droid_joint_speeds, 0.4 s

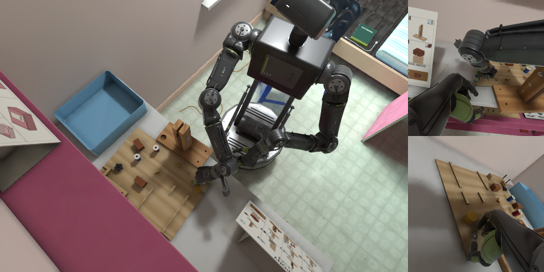R joints 78 1 -104 50 54 -84 114, 613 -77 16, 0 0 -100, 57 -82 0, 17, tips 17 25 107, 17 69 108, 6 43 74, -10 40 66, -22 39 60. L joints 24 25 -43 121 19 -65 80, 453 -10 109, 9 -70 -71, -99 -14 1, 15, tips 15 -25 124, 15 -68 125, 7 -43 74, -10 -40 66, -21 -39 59. Torso joints 403. Base. Camera 825 35 1261, -32 -17 -93, -50 87 1

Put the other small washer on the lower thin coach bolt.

[-0.01, -0.01, 0.00, -0.02, -0.01, 0.01, 0.00, 0.83, 0.000, 0.000, 0.000, 0.000, 0.000, 0.000, 0.000, 0.000, 0.000, 0.000, 0.000, 0.000, 0.000, 0.000, 0.000, 0.00, 0.00, 0.00, 0.00, 0.00, 0.00, 0.00, 0.85, 0.000, 0.000, 0.000, 0.000, 0.000, 0.000, 0.000, 0.000, 0.000, 0.000, 0.000, 0.000, 0.000, 0.000, 0.000, 0.000, 0.000, 0.000, 0.000]
